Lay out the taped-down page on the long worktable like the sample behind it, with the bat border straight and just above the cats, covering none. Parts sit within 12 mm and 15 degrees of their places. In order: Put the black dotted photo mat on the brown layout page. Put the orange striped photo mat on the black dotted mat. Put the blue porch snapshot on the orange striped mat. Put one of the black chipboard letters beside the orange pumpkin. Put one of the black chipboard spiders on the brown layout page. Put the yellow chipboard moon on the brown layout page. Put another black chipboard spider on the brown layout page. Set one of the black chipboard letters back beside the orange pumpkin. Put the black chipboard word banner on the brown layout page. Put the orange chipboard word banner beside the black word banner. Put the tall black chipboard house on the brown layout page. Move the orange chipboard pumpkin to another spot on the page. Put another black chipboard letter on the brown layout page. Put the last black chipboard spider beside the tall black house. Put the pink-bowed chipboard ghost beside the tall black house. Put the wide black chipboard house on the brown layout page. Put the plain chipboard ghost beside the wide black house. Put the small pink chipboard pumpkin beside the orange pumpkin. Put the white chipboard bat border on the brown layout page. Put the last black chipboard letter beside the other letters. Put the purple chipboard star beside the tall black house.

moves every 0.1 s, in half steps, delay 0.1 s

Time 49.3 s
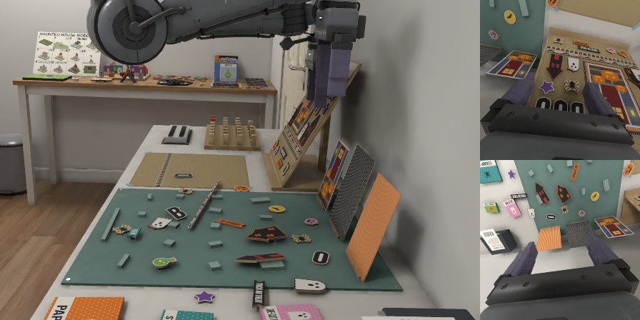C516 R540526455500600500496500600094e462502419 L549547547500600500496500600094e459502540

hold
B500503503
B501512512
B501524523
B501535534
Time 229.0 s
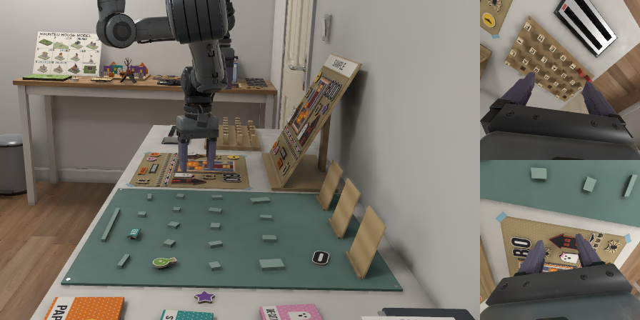C516 R478590534500600500409500458060e484495455 L484556662500600500447500585094e409511611

R569500403500466500500
R567500402500466500500
R567500402500466500500
R567500402498468499500
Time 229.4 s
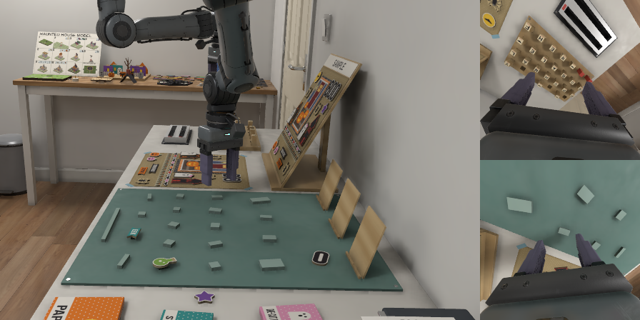C516 R493590512500600500424500435060e496480443 L484556662500600500447500585094e409511611

R567500402498468499500
R567500402500466500500
R567500402500466500500
R567500402500466500500
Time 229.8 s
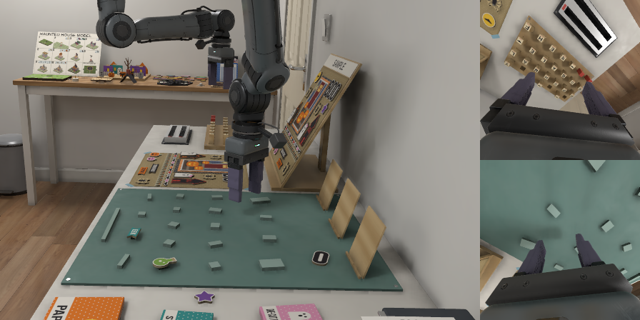C516 R509590490500600500443500418060e505464436 L484556662500600500447500585094e409511611

R566500404500466500500
R567500402500466500500
R567500402500466500500
R567500402500468500500
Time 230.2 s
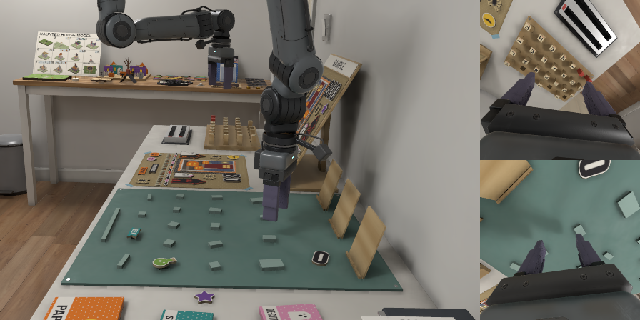C516 R526590465500600500470500405060e510453434 L484556662500600500447500585094e409511611

R564502409500470500500
R556502421498472499500
R538508443498480499500
R522512466500488500500
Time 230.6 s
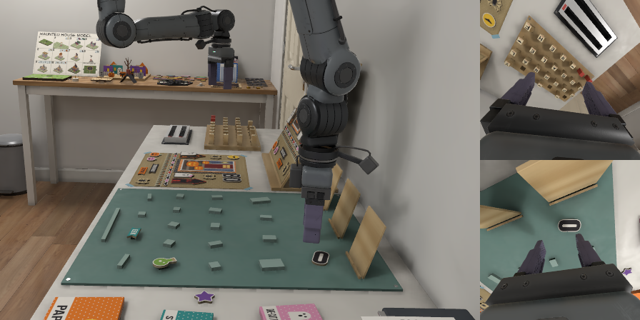C516 R538591448500600500490500400060e511451434 L484556662500600500447500585094e409511611

R510510485500494500500
hold
hold
hold
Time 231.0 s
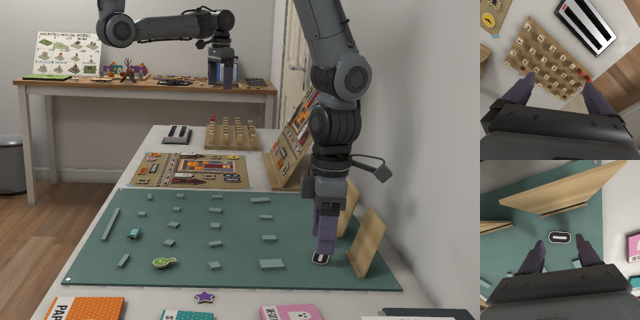C516 R541593443500600500496500400060e511454435 L484556662500600500447500585094e409511611

hold
R500516500
R500530500
R498532504
R499526502
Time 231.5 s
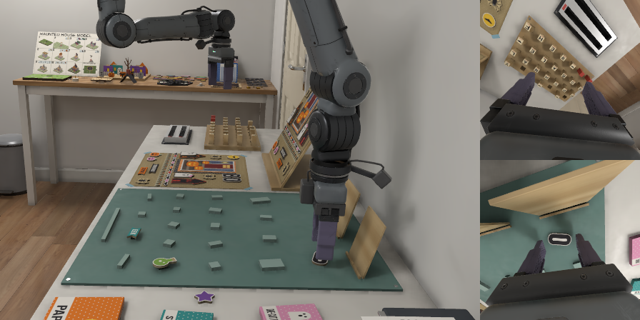C516 R541596443500600500496500400060e510457436 L484556662500600500447500585094e409511611

R500516500
R501508498
hold
hold
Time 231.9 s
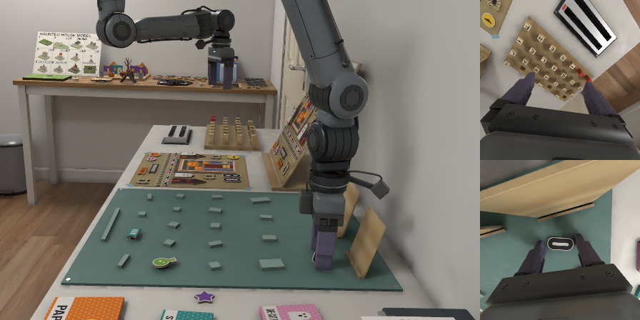C516 R541600443500600500496500400060e510462438 L484556662500600500447500585094e409511611

hold
R500500500500500500483
hold
hold
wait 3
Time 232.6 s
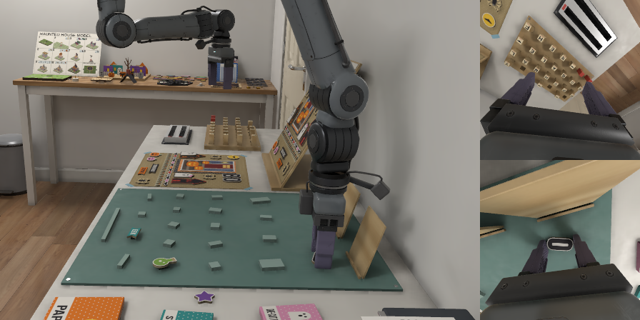C516 R541600443500600500496500400048e510462438 L484556662500600500447500585094e409511611

R500494500
R500484500500500500495
R500472500
R500464500
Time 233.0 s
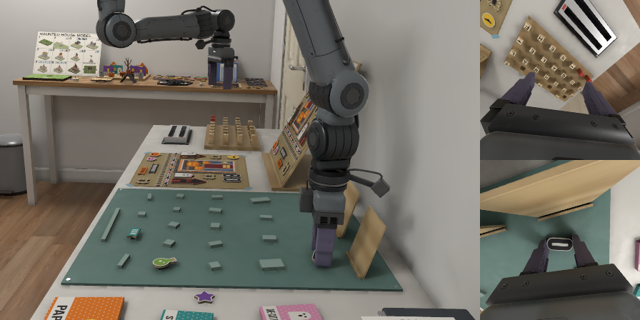C516 R541598443500600500496500400048e510460437 L484556662500600500447500585094e409511611

R500470500
R500486500
R501496503
hold
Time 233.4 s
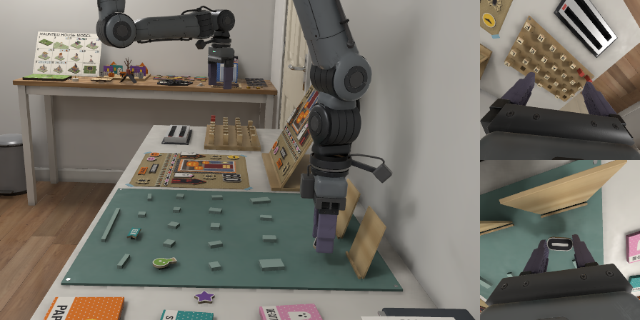C516 R541592443500600500496500400048e511454435 L484556662500600500447500585094e409511611

hold
hold
R494496513500504500500
R487492529500510500500
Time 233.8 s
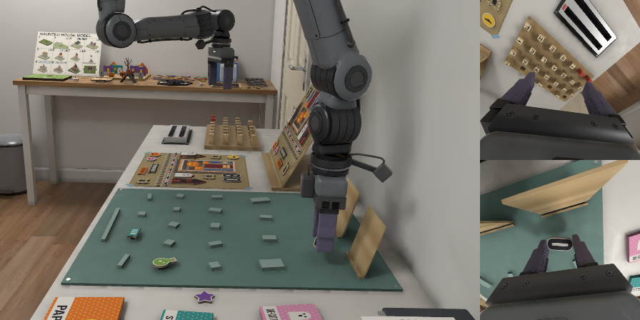C516 R541592443500600500496500400048e511454435 L484556662500600500447500585094e409511611

R476492553500520500500
R466494577500528500500
R459496594500534500500
R455498603500536500500
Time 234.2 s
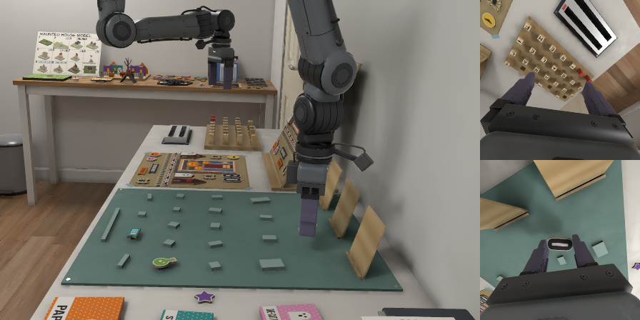C516 R535591457500600500478500402048e511452434 L484556662500600500447500585094e409511611

R454500605500538500500
R454502605502538501500
R457502604502538501500
R455500603499538502500
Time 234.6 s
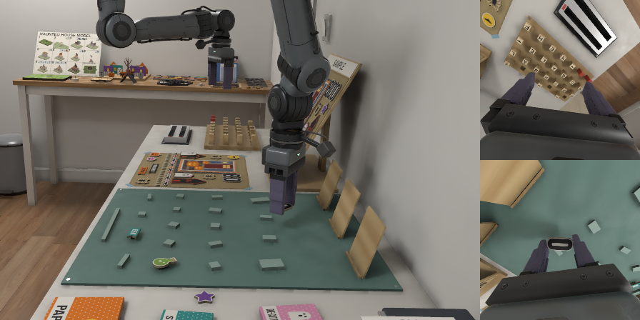C516 R525591480500600500451500413048e509459436 L484556662500600500447500585094e409511611

R452500604499538502500
R454500605500538500500
R456500605500538500500
R454502605500538500500
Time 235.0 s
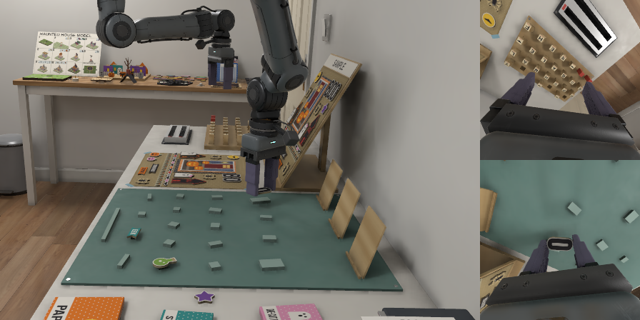C516 R513590507500600500425500434048e504476444 L484556662500600500447500585094e409511611

R455508603500538500500
R455514603500538500500
R458518597500536500500
R461522586500532500500
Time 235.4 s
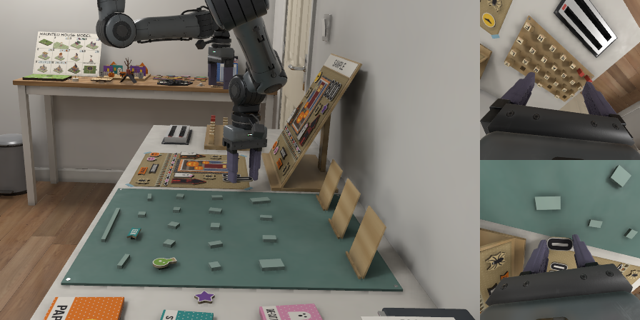C516 R503593529500600500409500458048e496492457 L484556662500600500447500585094e409511611

R474526561500522500500
R485526535500512500500
R495522515501506498500
R498520504
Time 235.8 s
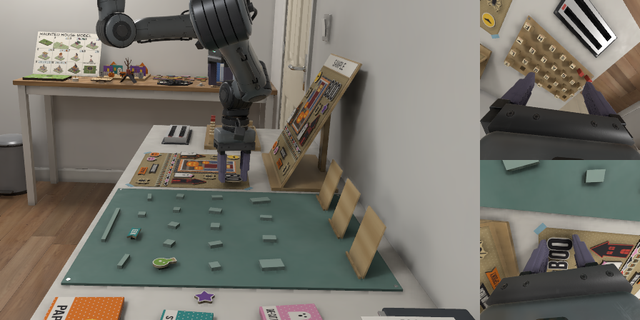C516 R499599539500600500405500470048e492498465 L484556662500600500447500585094e409511611

R500514500
R501508498500500500510
R500502500500500500506
hold
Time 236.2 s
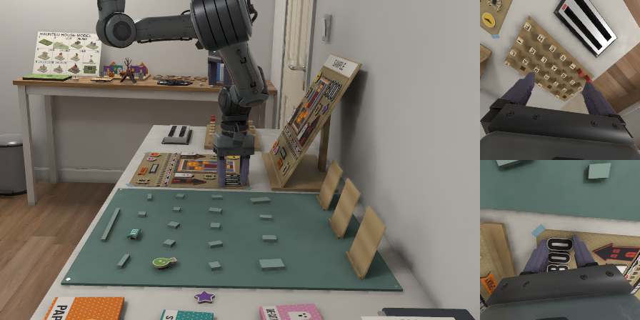C516 R499601539500600500405500470048e492499465 L484556662500600500447500585094e409511611

R500500500
hold
hold
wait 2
R500492500
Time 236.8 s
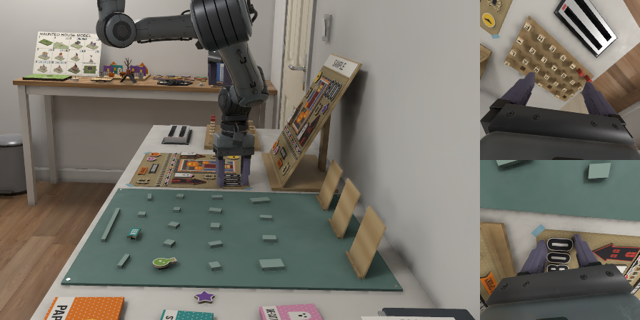C516 R499601539500600500405500470054e492499465 L484556662500600500447500585094e409511611

R499482497500500500488
R500474487500502500500
R499470470500504500500
R497470440499506502500
